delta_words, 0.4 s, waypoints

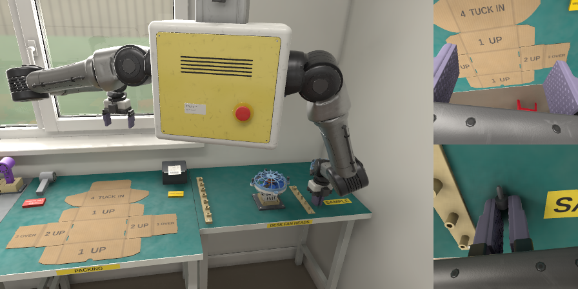R 474 767 1097, -2 100 0, 97 2 25, 10. L -397 440 1162, 0 100 0, 99 0 -17, 94. Base. Camera 1540, 1 41 91, 100 -3 0

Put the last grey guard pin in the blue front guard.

R left 32 up 88 near 11 tipaway 7 cw 23 tipleft 12 close 4 L right 0 B500500500
